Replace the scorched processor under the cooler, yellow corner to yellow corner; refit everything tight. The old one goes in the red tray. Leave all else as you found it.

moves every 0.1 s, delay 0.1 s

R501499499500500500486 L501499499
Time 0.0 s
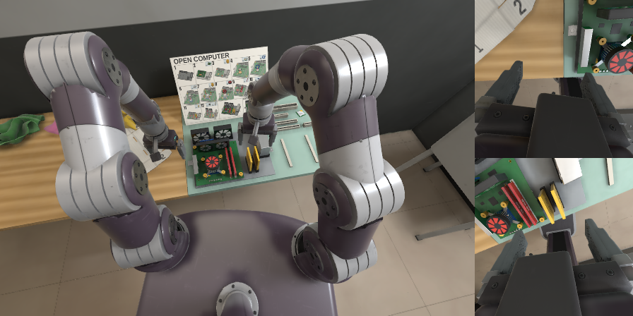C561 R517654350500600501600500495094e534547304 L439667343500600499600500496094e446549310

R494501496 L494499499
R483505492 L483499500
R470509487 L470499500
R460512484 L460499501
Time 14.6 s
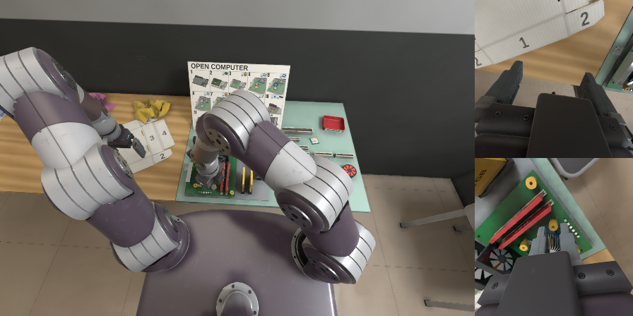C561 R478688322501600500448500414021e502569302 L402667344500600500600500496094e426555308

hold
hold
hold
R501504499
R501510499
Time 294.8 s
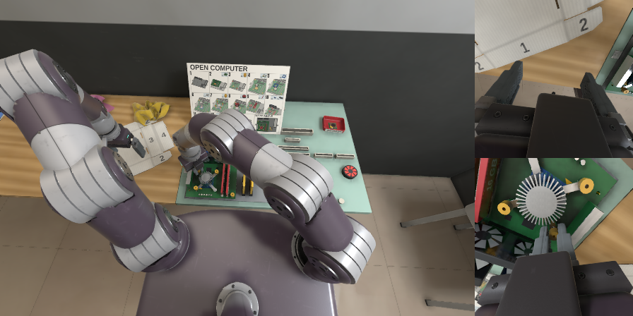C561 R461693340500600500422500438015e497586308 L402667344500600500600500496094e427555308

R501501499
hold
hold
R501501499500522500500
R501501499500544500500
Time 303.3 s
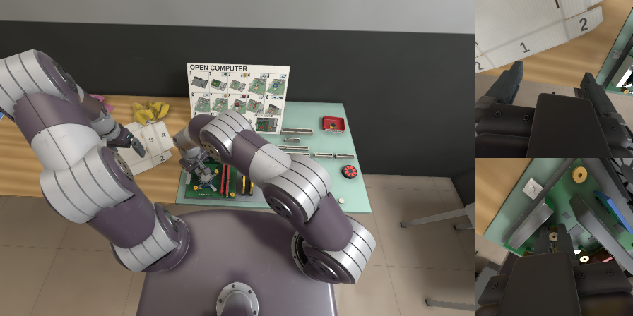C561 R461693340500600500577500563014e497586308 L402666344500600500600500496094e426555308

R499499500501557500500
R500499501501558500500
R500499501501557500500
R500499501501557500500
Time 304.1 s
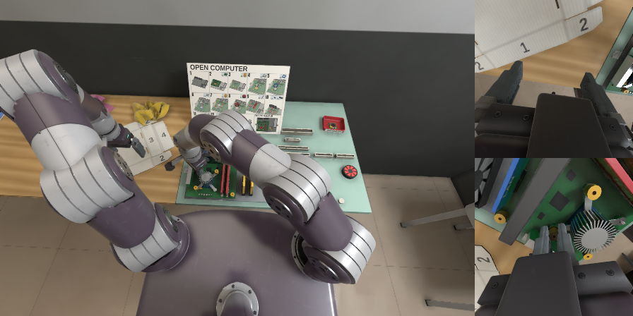C561 R461693340500600500564500423014e497586308 L402666344500600500600500496094e426555308

R500499500501557500500
R500499500501557500500
R501499500501557500500
R501499500501553500500
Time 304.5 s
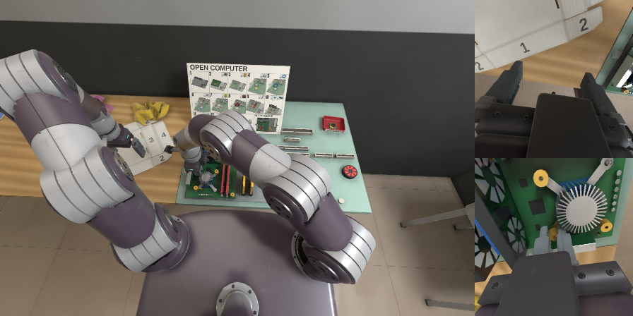C561 R461693340500600500474500403014e497586308 L402667344500600500600500496094e426555308

R501499500500533500500
R501499500500512500500
hold
hold
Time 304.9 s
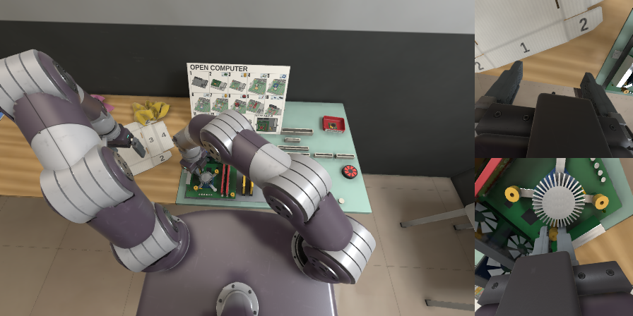C561 R461693340500600500447500415014e497586308 L402666344500600500600500496094e427555308

R500499500500495500510
R500499500500488500507
R501499499500470500500
R502499498500453500500
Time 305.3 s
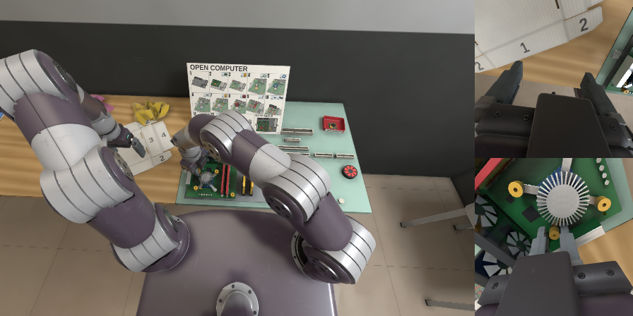C561 R460693340500600500458500409021e497586308 L402667344500600500600500496094e427555308

R501499498500445501500
R501499499500443501500
R501499499500443500500
R501499499500444500500
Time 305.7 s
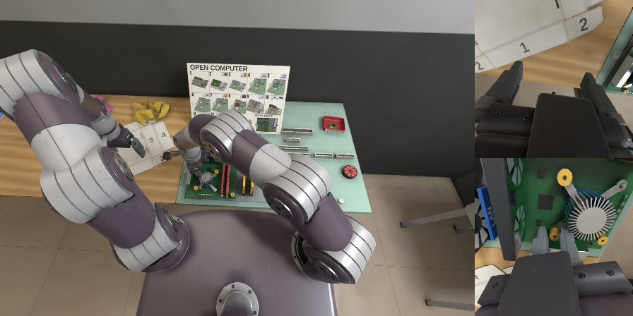C561 R461693340500600500547500412021e497586308 L402666344500600500600500496094e427555308

R501499499500444500500
R501499499499443500500
R501499499499443500500
R501499499500444501500
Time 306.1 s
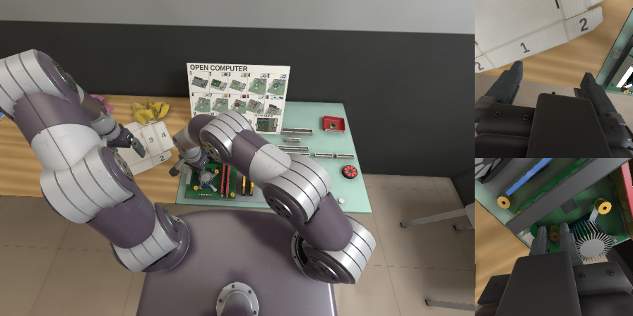C561 R461693340500600500597500476021e497586308 L402667344500600500600500496094e427555308

R501499499500444501500
R501499499500444500500
R501499500500444500500
R500499499500443500500
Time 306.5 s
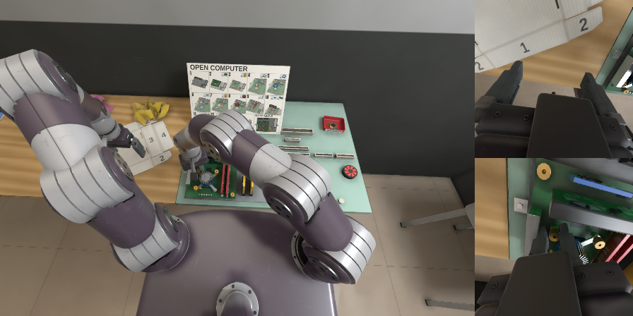C561 R461693340500600500583500555021e497586308 L402667344500600500600500496094e427555308

R500499499500443500500
R501499499500444500500
R501499499500444500500
R501499499500444500500
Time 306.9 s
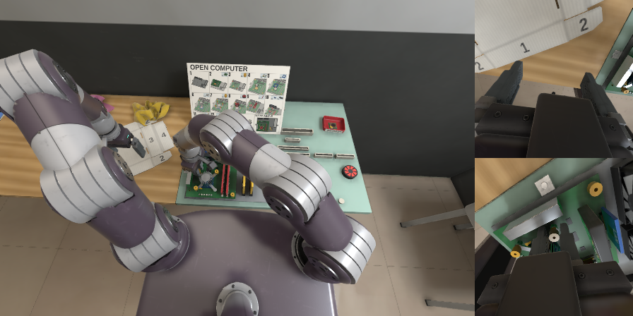C561 R461693340500600500525500597021e497586308 L402667344500600500600500496094e427555308

R501499499500443500500
R501499499500443500500
R501499499500444500500
R501499499499444500500
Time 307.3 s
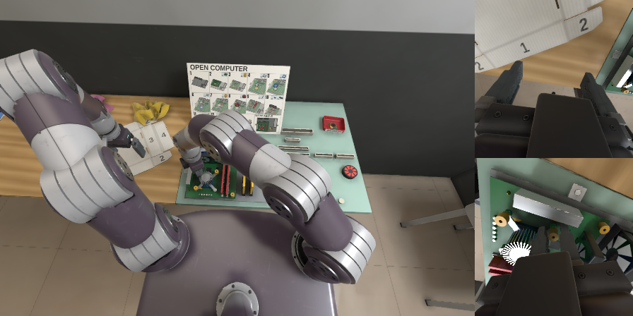C561 R460693340500600500444500583021e497586308 L402667344500600500600500496094e427555308

R501499499499444500500
R501499499500444501500
R501499498500443501500
R501499499500443500500
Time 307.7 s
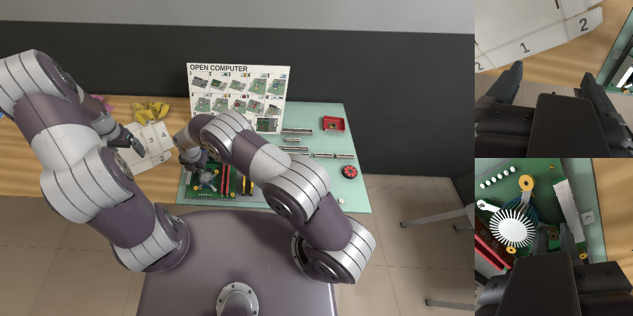C561 R461693340500600500400500504021e497586308 L402667344500600500600500496094e427555308

R501499499500444500500
R501499499500448501479
hold
R500499499500500500500
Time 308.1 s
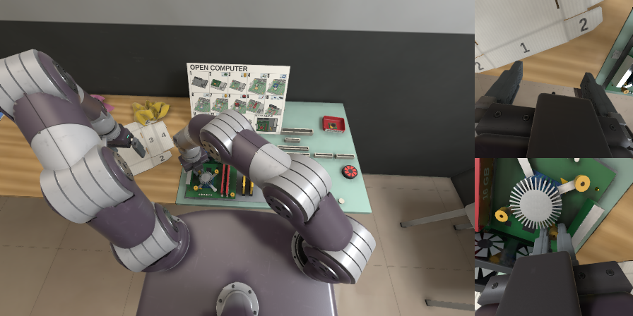C561 R461693340500600500419500442014e497586308 L402667344500600500600500496094e427555308

R501499499500528500500
R501499499500547500500
R500499499500555500500
R500499499501556500500
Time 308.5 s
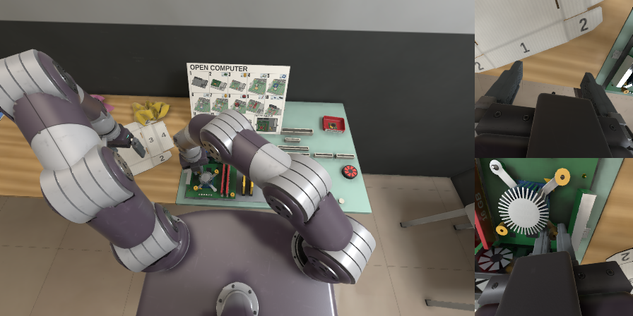C561 R461693340500600500401500485014e497586308 L402667344500600500600500496094e426555308

R500499499501557500500
R500499499500557500500
R500499499500556500500
R499499499500556500500
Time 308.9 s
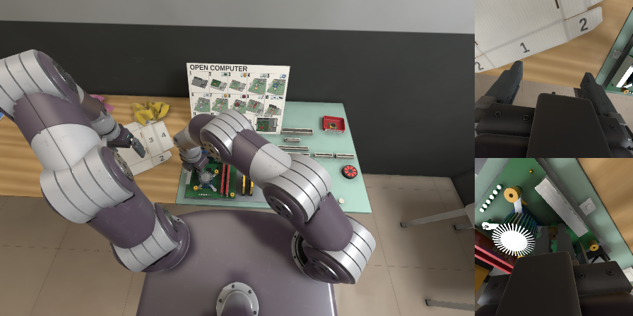C561 R461693340500600500429500571014e497586308 L402666344500600500600500496094e426555308

R499499499500556500500
R499499499500557500500
R499499499500557500500
R499499500500556500500
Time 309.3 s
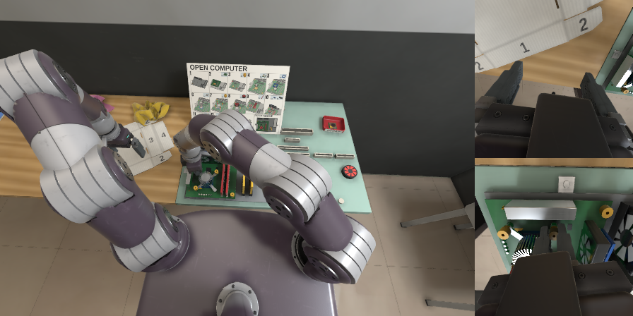C561 R461693340500600500495500600014e497586308 L402666344500600500600500496094e426555308

R499499500500556500500
R499499500501557500500
R499499500501557500500
R499499501501556500500
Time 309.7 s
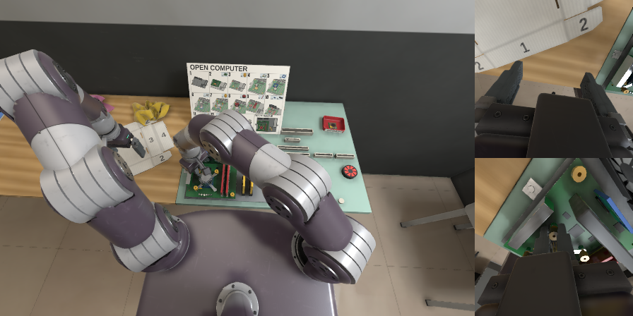C561 R461693340500600500571500570014e497586308 L402666344500600500600500496094e426555308

R499499501501556500500
R499499501501557500500
R500499501501557500500
R500499501501556500500
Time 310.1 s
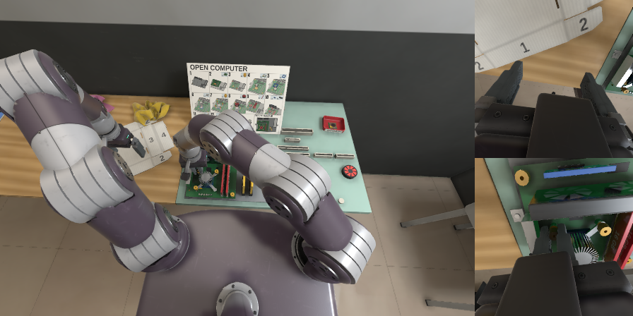C561 R461693340500600499600500494014e497586308 L402666344500600500600500496094e426555308

R500499501501556500500
R500499501501556499500
R500499501501557499500
R501498501501556499500
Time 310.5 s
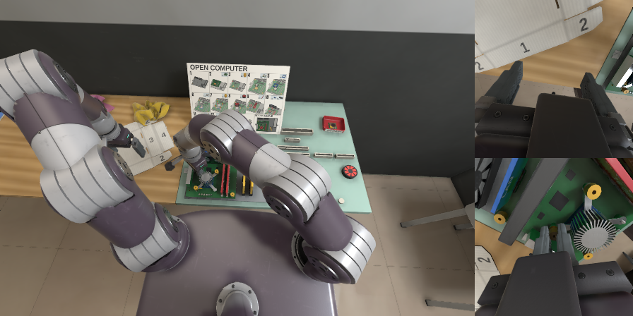C561 R460694340500600499563500422014e497586308 L402666344500600500600500496094e426555308

R501498500501556499500
R501498500501557499500
R501498500501557500500
R501498500501553500500
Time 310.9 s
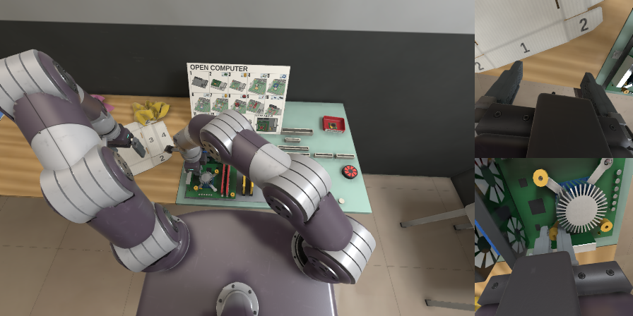C561 R461694340500600500484500401014e497586308 L402667344500600500600500496094e427555308

R501498500501533500500
hold
R501498499500502500500
hold
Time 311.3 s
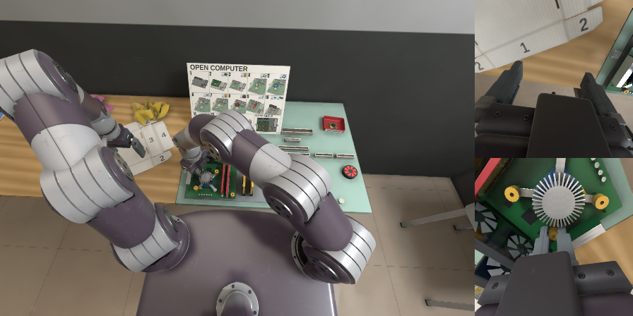C561 R461694340500600500447500415014e497586308 L402667344500600500600500496094e427555308

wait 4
R501497499
hold
hold
R501497499500495500510
R501497499500487500507
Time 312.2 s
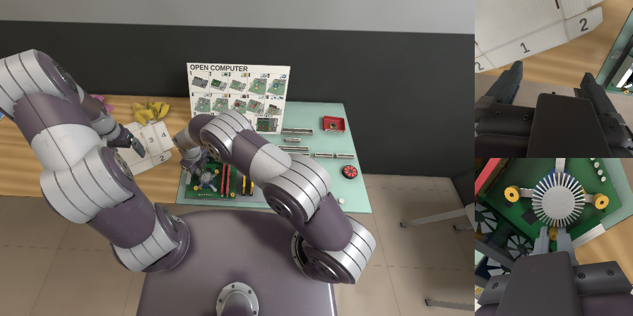C561 R461694340500600500447500415014e497586308 L402667344500600500600500496094e427555307

R502498499500470500500
R502500499500454500500
R501500499500446500500
R501499499500444500500
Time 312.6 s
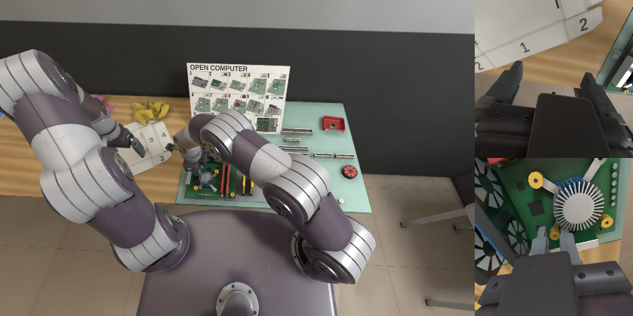C561 R461693340500600500496500400021e497585308 L402667344500600500600500496094e427555308

R501499499500443500500
R501499498500443500500
R501499498499443500500
R501499499499444500500
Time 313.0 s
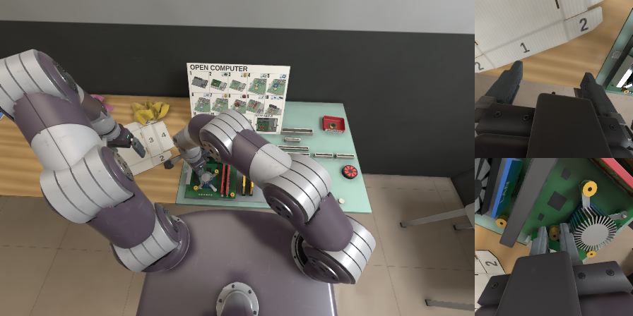C561 R461693340500600500579500438021e497585308 L402667344500600500600500496094e427555308

R501499500500444500500
R501499499500444501500
R501499499499444500500
R501499499500444500500
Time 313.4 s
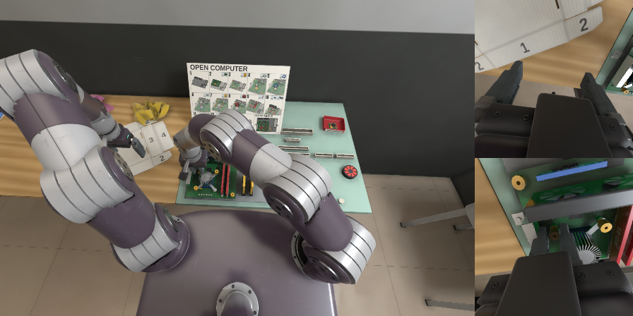C561 R461693340500600500600500506021e497585308 L402667344500600500600500496094e427555308

R501499499500443500500
R501499499500443500500
R501499499500444500500
R501499499500444500500
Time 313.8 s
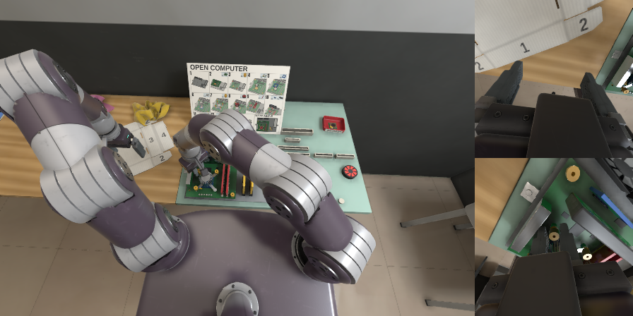C561 R461693340500600500562500578021e497585308 L402667344500600500600500496094e427555308

R501499499499443500500
R501499499499443500500
R501499499500444501500
R501499499500444501500
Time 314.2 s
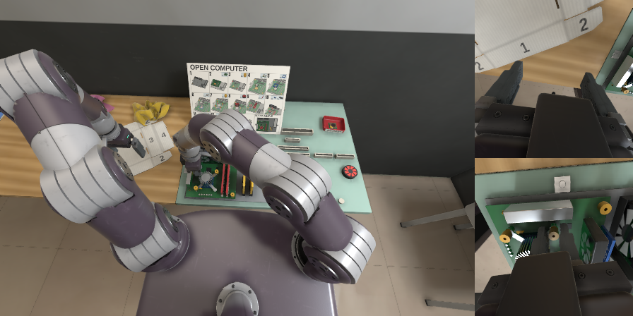C561 R461693340500600500473500596021e497585308 L402667344500600500600500496094e427555308

R501499499500444500500
R501499499500444500500
R501499499500443500500
R501499499500443501500
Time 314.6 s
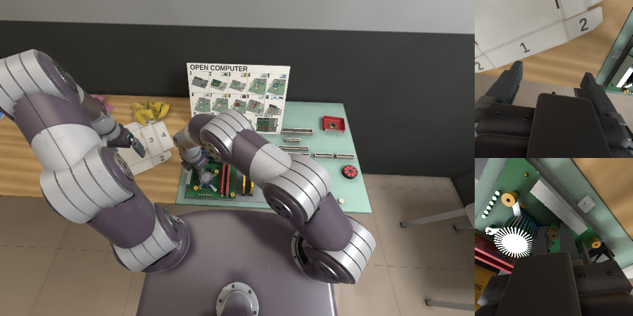C561 R461693340500600500410500544021e497585308 L402667344500600500600500496094e427555308

R501499499500444501500
R501499499500444500500
R500499499500443500500
R500499499500448500479
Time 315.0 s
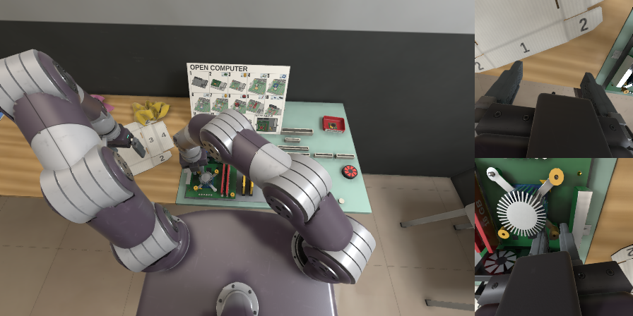C561 R461693340500600500404500473021e497585308 L402667344500600500600500496094e427555308

R501499499500472500500
R501499499500500501500
R501499499500527501500
R501499499500547500500
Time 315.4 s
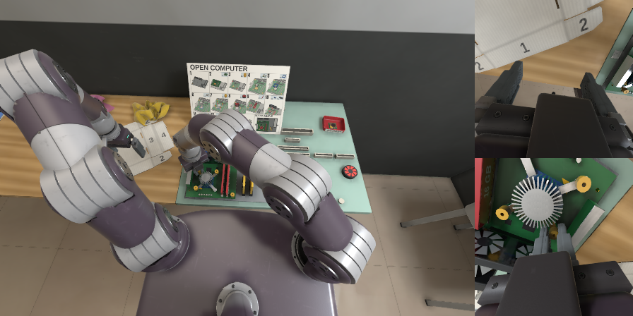C561 R461693340500600500410500456015e497585308 L402667344500600500600500496094e427555308

R501499499500555500500
R501499499500556500500
R501499499500556500500
R500499499500557499500
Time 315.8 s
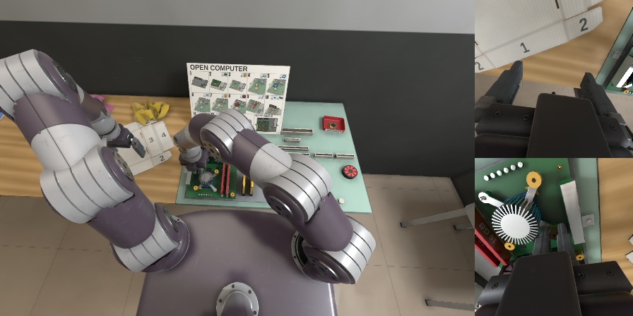C561 R461693340499600500407500536015e497585308 L402667344500600500600500496094e426555308

R500499499500557499500
R500499499501556500500
R500499499501556500500
R500499499500557500500
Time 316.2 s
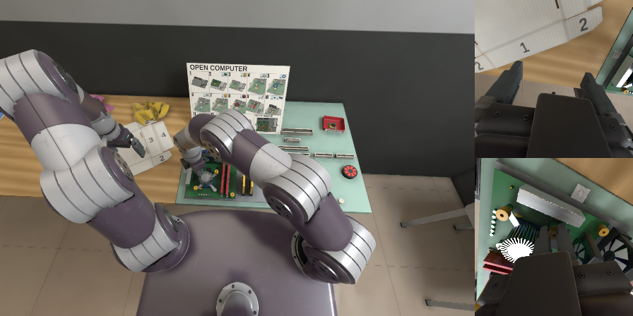C561 R461693340500600500455500589015e497585308 L402666344500600500600500496094e426555308

R500499499500557500500
R500499499500556500500
R500499500500556500500
R500499500500556500500
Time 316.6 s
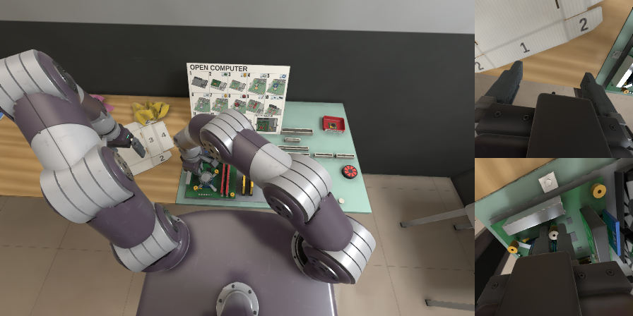C561 R461693340500600500545500589015e497585308 L402666344500600500600500496094e426555308

R500499500500557500500
R500499500501557500500
R500499500501556500500
R500499500501556500500
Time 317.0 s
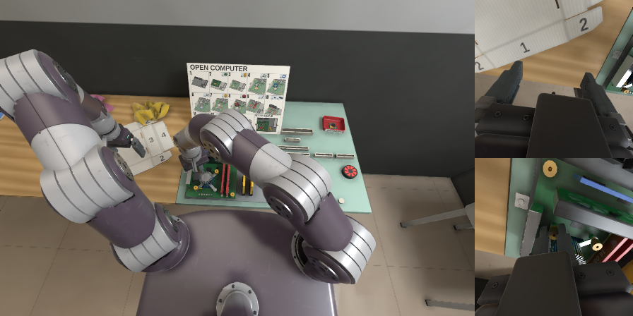C561 R461693340500600500597500526015e497585308 L402667344500600500600500496094e426555308

R500499500501557500500
R500499501500557500500
R501499501500556500500
R501499500501556499500
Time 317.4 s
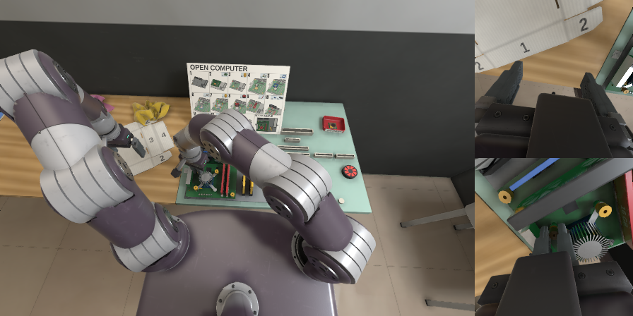C561 R461693340499600499589500454015e497585308 L402666344500600500600500496094e426555308

R501499500501556499500
R501499500501557499500
R501499500500557500500
R501499500500556500500
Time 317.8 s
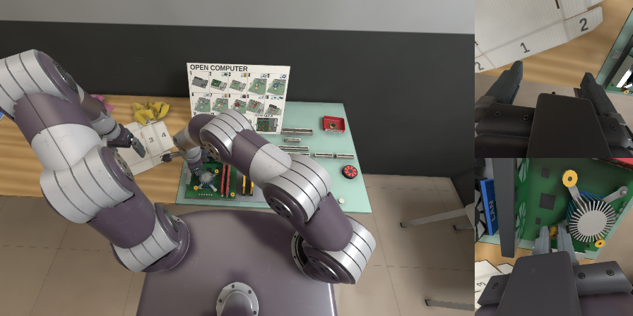C561 R461693340500600500515500401015e497586308 L402667344500600500600500496094e427555308

R501499500500556500500
R501498500501553499500
R501498499500533499500
R501498499500512500500
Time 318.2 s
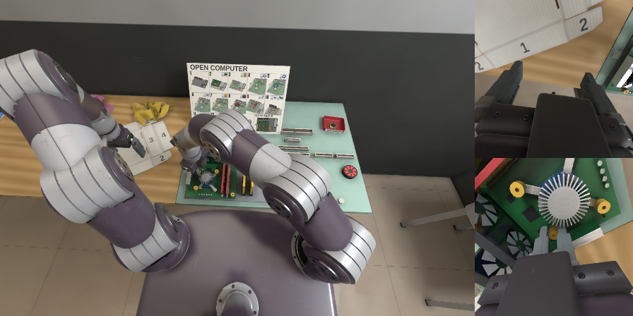C561 R461693340500600500451500413015e497586308 L402667344500600500600500496094e427555308

hold
hold
R501498499500496500510
R501498499500488500506
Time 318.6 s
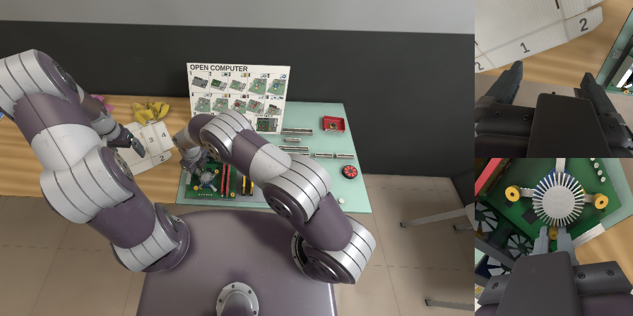C561 R461693340500600500448500415020e497586308 L402667344500600500600500496094e427555308

R501499499500470500500
R501500499500453501500
R501500499500445501500
R502499499500444500500
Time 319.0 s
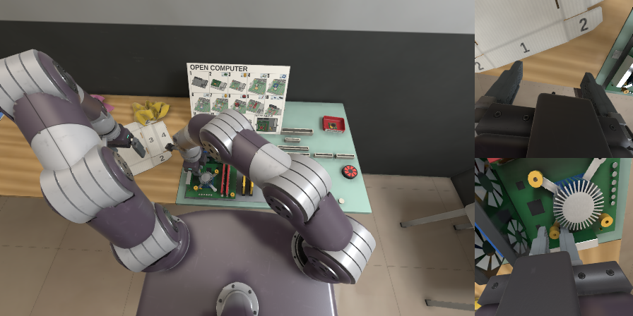C561 R461693340500600500496500400021e497585308 L402667344500600500600500496094e427555308

R501499499500444500500
R501499499500443500500
R501499499500443500500
R501499499499444500500
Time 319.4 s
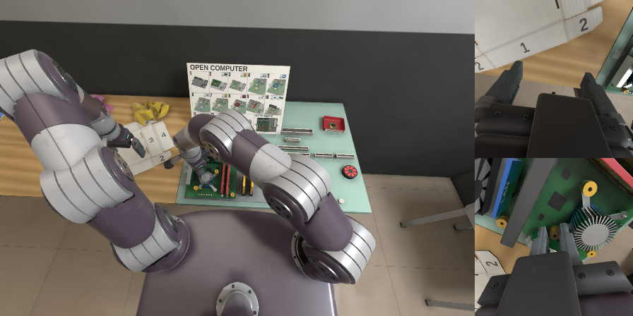C561 R461693340500600501579500438021e497585308 L402667344500600500600500496094e427555308

R501499499499444500500
R501499499500443501500
R501499499500444501500
R501499499500444500500
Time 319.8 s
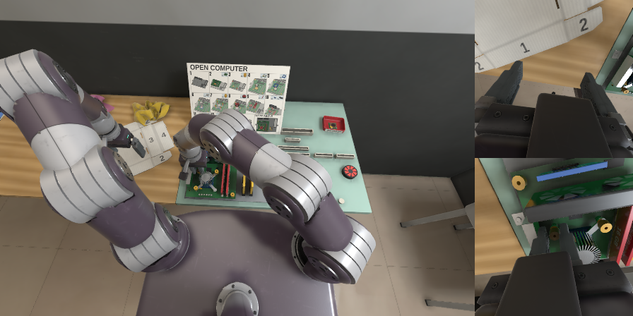C561 R461693340500600500600500507021e497585308 L402667344500600500600500496094e427555308

R501499499500443500500
R501499499500443500500
R501499499500444500500
R501499499500444500500
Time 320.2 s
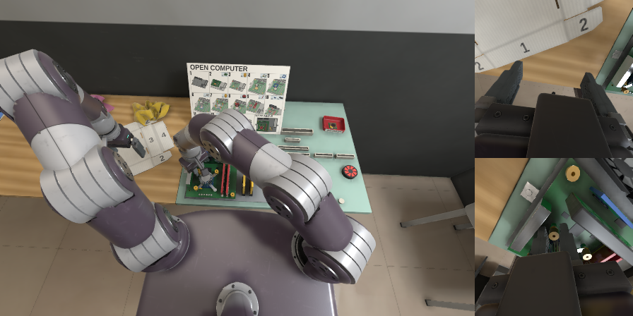C561 R461693340500600500553500584021e497585308 L402667344500600500600500496094e427555308

R501499499500444500500
R501499499500444500500
R501499499500443500500
R501499499500443500500
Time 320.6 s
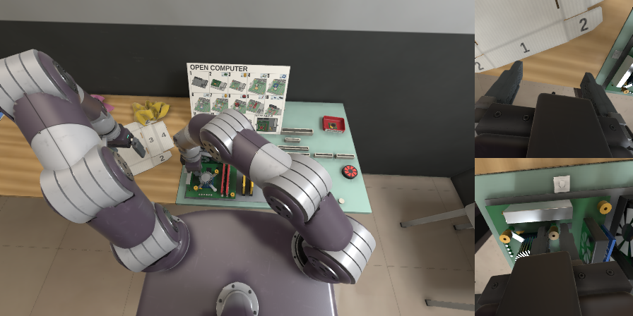C561 R461693340500600500484500599021e497585308 L402667344500600500600500496094e427555308

R501499499500444500500
R501499499500444500500
R501499499500444500500
R501499499500443500500
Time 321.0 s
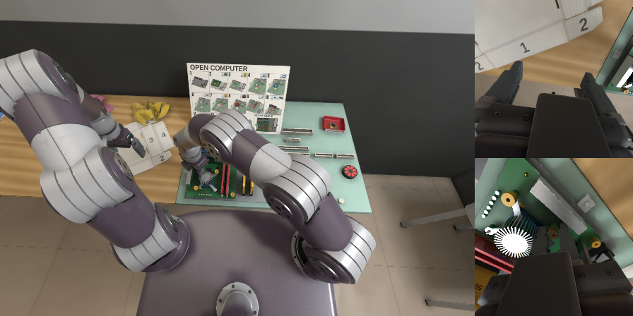C561 R461693340500600500411500545021e497585308 L402667344500600500600500496094e427555308

R501499499499443501500
R501499499499448501479
R501499499500472500500
R501499499501500500500
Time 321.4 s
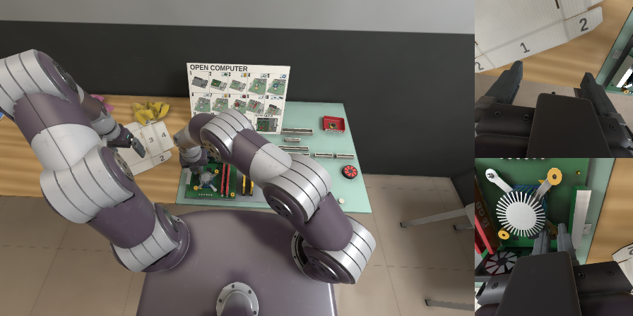C561 R461693340500600500402500480015e497585308 L402667344500600500600500496094e427555308

R501499499501526500500
R501499499500543500500
R501499499500550500500
R500499499500551500500
